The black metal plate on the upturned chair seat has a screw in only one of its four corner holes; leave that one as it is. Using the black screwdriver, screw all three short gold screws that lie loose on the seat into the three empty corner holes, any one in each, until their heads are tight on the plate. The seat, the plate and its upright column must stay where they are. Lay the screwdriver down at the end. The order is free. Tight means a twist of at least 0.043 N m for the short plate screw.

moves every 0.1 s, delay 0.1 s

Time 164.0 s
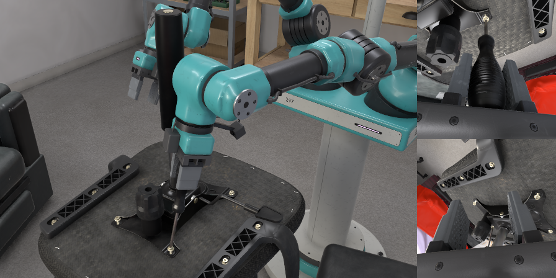C532 R460618494467588465573547549048 L490619411480597484534492406034

L499502500492542493500
L499502501491551492500
L500502501490553492500
L500503501490554492500
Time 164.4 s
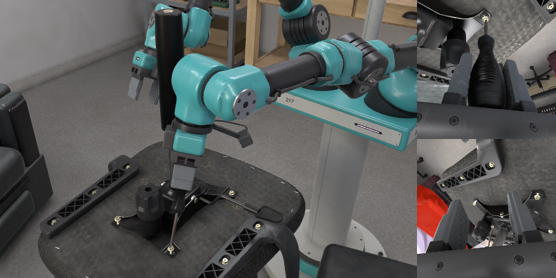C532 R460618494467588465573547549048 L490619411480597485486482403034

L500502501490553492500
L500502501490553492500
L500502500490552492500
L500502500490552492500
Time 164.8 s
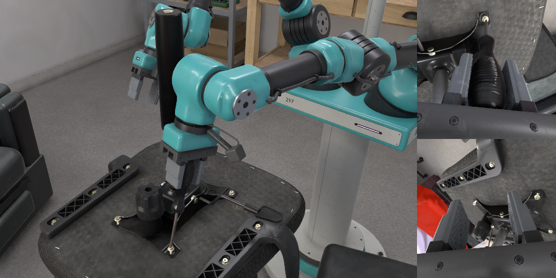C532 R460618494467588465573547549048 L490619411480597485419475446034

L500502500490553492500
L500503500490552492500
L501503500490553492500
L501502500490553492500
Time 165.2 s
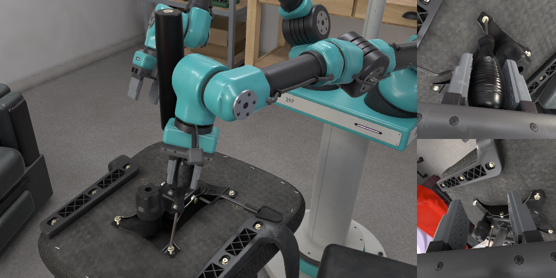C532 R460618494467588465573547549048 L490619411480597486404484521034

L501502500490553492500
L500502500489553492500
L500502500490552492500
L500502500490552492500
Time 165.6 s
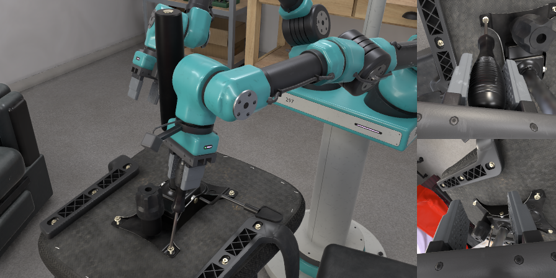C532 R460618494467588465573547549048 L491619412481597486447502585034

L500502500490553492500
L500502499490553492500
L501502499491548493500
L501499500495529496500
